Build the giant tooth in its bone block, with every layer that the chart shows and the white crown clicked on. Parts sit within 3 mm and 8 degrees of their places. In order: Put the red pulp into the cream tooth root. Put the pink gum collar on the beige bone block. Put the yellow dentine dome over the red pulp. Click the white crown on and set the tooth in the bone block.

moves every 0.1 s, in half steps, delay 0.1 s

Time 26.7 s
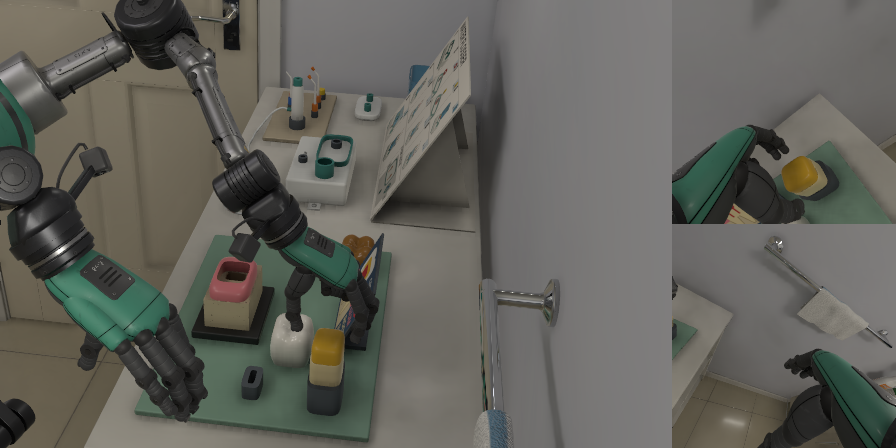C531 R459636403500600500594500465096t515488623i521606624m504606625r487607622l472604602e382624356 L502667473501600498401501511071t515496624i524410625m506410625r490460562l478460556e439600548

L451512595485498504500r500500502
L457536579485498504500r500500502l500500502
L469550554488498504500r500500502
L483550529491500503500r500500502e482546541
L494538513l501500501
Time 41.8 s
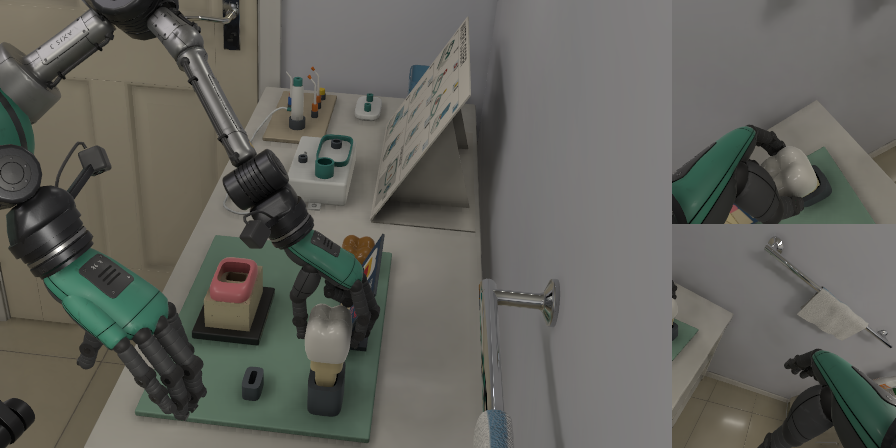C531 R459636403500600500594500465096t515488623i521606624m504606625r487607622l472604602e382624356 L507672466492599487401493512051t515487624i523422625m508422626r490457556l478458551e438590537

L486490503498500482500
L482490502498500477500
hold
hold
hold
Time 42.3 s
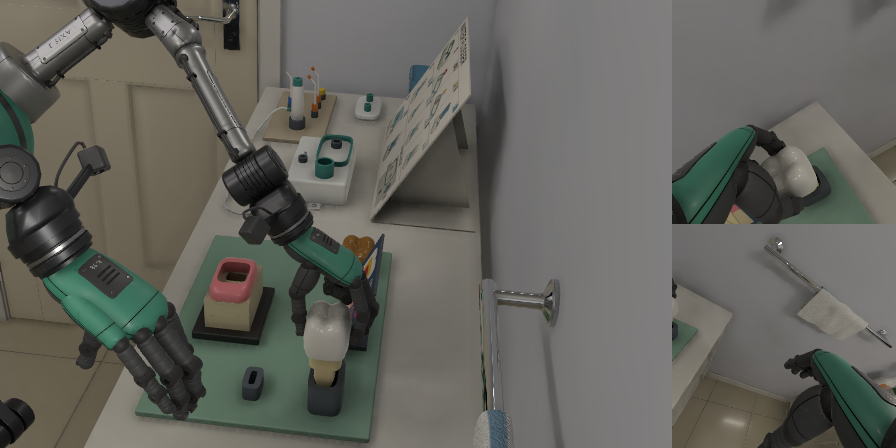C531 R459636404501600500594500465096t515488623i521606624m504606625r487607622l472604602e382624356 L505670466499599487401500511051t515487624i523422625m508422626r490457556l478458551e435587537

hold
hold
L497470501e502512526
L491446506t504459488i499520496m498520493e498520549
L472438534t503467492i499516497m498516495l500500499e486528582
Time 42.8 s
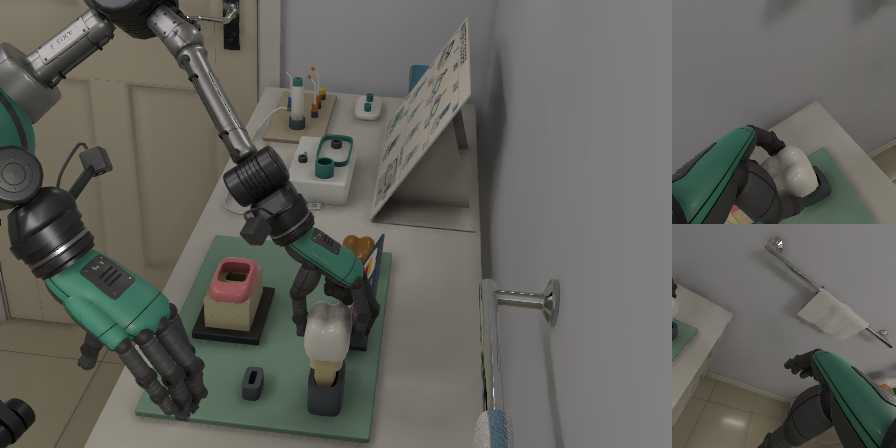C531 R459636403500600500594500465096t515488623i521606624m504606625r487607622l472604602e381624356 L505666467499599487401500511051t515488624i523422625m508422626r490457556l478458551e435589542

L448446564503502499500t502473495i499513498m499513496e468528601
L435450582t502477496i499511498m499512497e452526607
L428458586503500499500t502476496e441528605
L425468587504500501500t502469494i499515498m499515496l500500501
L427472588t502467493m500516496
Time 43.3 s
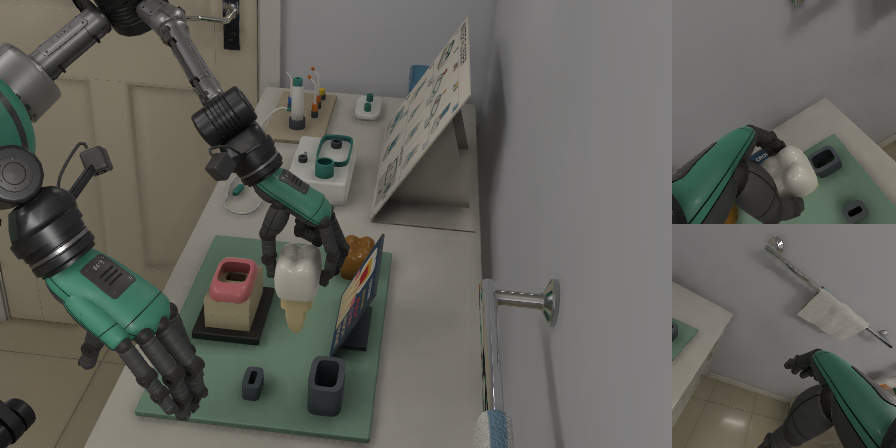C531 R459636404500600500594500465096t515488623i521606624m504606625r487607622l472604602e382624356 L491655484500599488401501511052t516488624i523421625m506422625r490457556l478458550e423597568

L428478589503500502500t502466493i499516498
L429484587503500502500i499516497
L435496575506502502500
L447506558
L466514537
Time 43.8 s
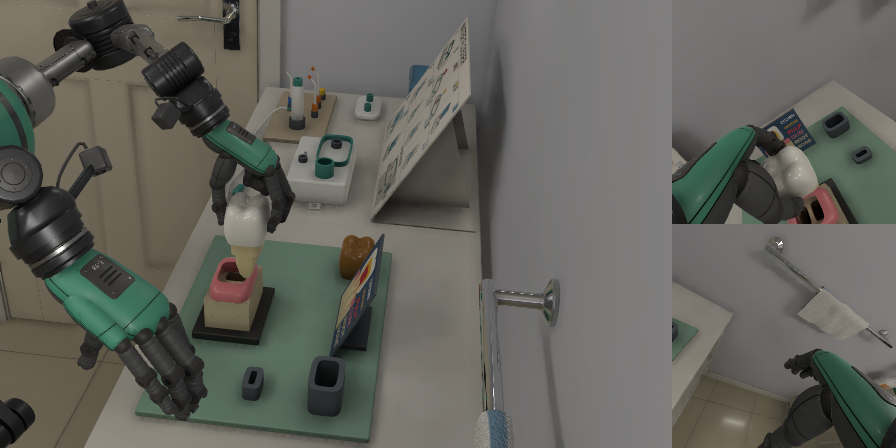C531 R459636404500600500594500465096t515488623i521606624m504606625r487607622l472604602e382624356 L474652505500600491401501511052t515488624i523421625m507421626r490457556l478458551e411630586

L482516519
L493512507
hold
hold
hold
